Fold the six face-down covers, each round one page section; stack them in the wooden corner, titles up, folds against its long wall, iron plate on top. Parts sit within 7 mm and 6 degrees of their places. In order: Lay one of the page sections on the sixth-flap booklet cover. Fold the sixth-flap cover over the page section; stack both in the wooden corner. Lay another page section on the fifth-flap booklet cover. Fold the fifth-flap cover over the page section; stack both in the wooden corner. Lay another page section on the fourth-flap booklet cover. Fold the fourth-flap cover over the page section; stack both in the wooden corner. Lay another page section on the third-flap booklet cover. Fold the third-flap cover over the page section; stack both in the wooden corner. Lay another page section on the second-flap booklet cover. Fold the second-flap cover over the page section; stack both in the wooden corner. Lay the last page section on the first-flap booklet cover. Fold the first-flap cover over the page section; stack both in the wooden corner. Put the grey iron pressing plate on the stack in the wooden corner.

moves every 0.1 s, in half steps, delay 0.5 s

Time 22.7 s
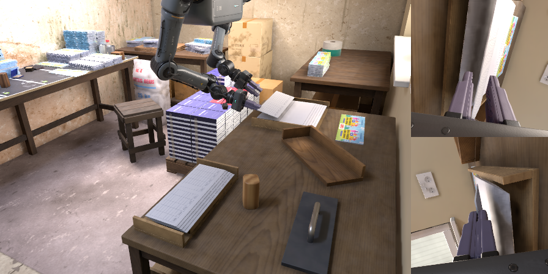C525 R562636611586524454479597511001e454580602 L567628649576551460545414476022e522555740

hold
hold
R500500500501500502500
R500504500508500514500
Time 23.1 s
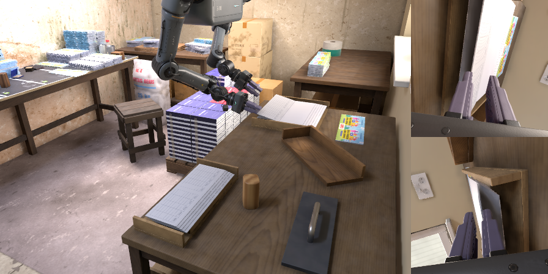C525 R562638612585526454477597512013e455580603 L567628649576551460545414476022e522555740

R500510500517500528500 L502502499
R500512500517500534500 L507516497498500496500
R498510501516500530500 L514534496498500495500
R487504506511500519500 L524552494494500492500
R474498510503498507487 L532564492492500488500
R461486496501492502500 L536556488496500491500
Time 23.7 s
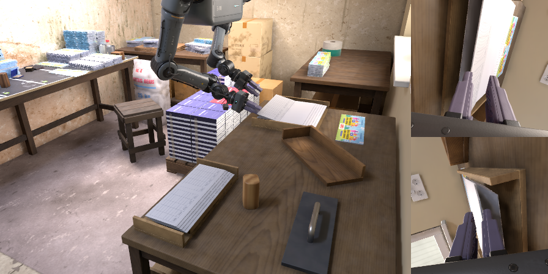C525 R562639612583534456470594516013e454580602 L567629649576551460545414476022e522555740

R456474476501484502500 L537540481498500496500
R461466458502474504500 L535522480
R471462450501468502500 L528510483
R489462446500466500500 L514504492
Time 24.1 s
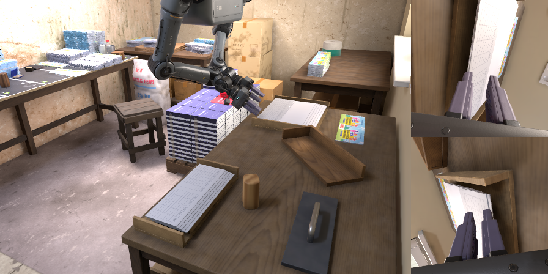C525 R561640612575553460453585525013e451579602 L570636648578547458542412478022e523559736

R508468448501466497500 L504500498500500500500
R523474453500464496500 L501488502498500496500
R531480456500464496500 L501476502497500493500
R537486459500464496500 L500470500493500485500
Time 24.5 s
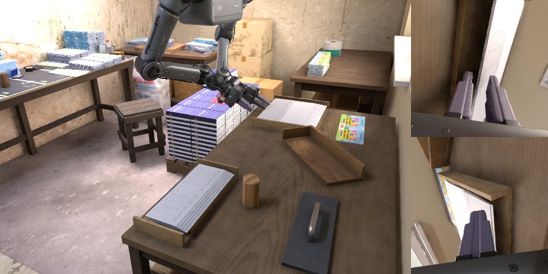C525 R551634606579555472448583518000e439577589 L579645644580542457537409480022e526566730

R544492465502464495500 L500466500488500479500
R551498468502464495500 L500470500488500477500
R557502470502466495500 L500476500489500481478
R558504474503466497500 L502486499
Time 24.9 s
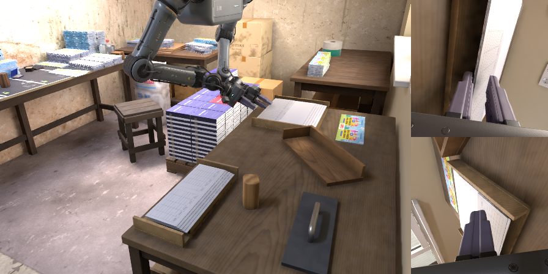C525 R554627595584554494446584504000e434571562 L580644644581541457536409481022e527566729

R559504476501464497500
R560504473500464496500
R558504474503464497500 L500496500499500498500
R557506475503464497500 L499482503498500495500
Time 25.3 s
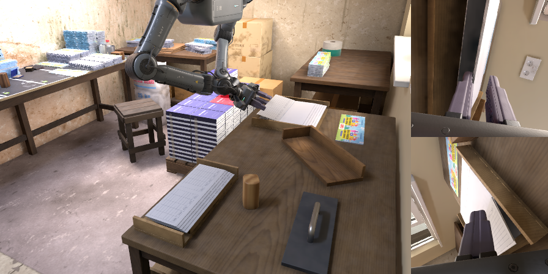C525 R564626588584551517450586490000e441566542 L580637644585525454522403488022e525566729

R555504475501466497500 L499464503496500491500
R544502480501472497500 L497442503492500486500
R534502489501480497500 L496428502490500483500
R524506509500488500500 L495438502493500485500
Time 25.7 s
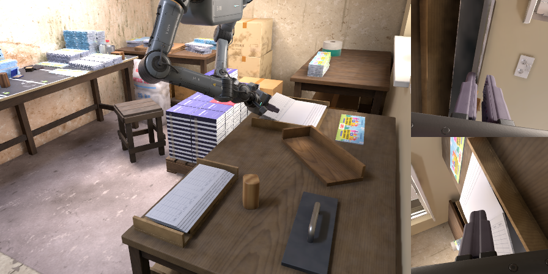C525 R575627583579548537456588480000e455565531 L580636644586522454520402490014e524567728

R523510531500496500500 L496456502495500489500
R529516555 L499478503
R534516566
R524492553495502504500 L500514500501500502500
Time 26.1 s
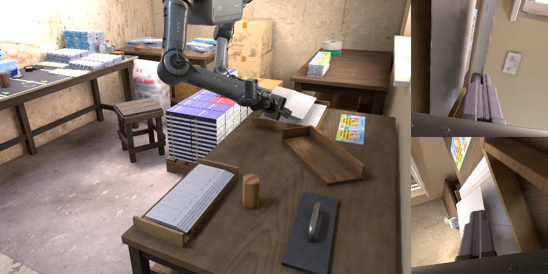C525 R588628577568545557465589471000e471564525 L580626644588513453511401495002e524565730

R507470530491502509500e510494493 L501532497502500505500
R479472521490500511500 L500548496504500509500
R458486528489500514500 L501560497506500513500
R449502538488500516500 L503564501508500512500
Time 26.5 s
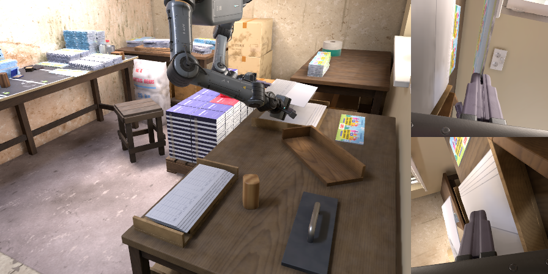C525 R594630586566545560467589470000e479567528 L579618644588506453505400497002e524563732

R452514545486500517500 L500562500508500512500
R463530549482500519500 L502550499507500510500
R476542555481500522500 L502534499503500507500
R507546545481500522500 L503518501
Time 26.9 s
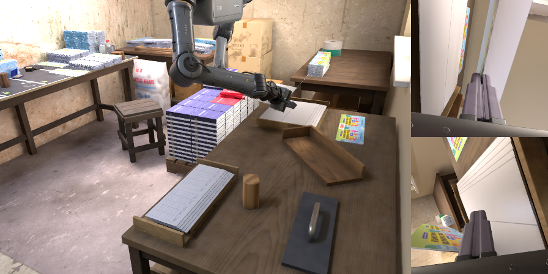C525 R593626593563553556461585464000e482567529 L579626644588511454510401495002e523564730

R533546525484500518500 L501506502501500502500
R530542508490500511500
R508542503
R491540500
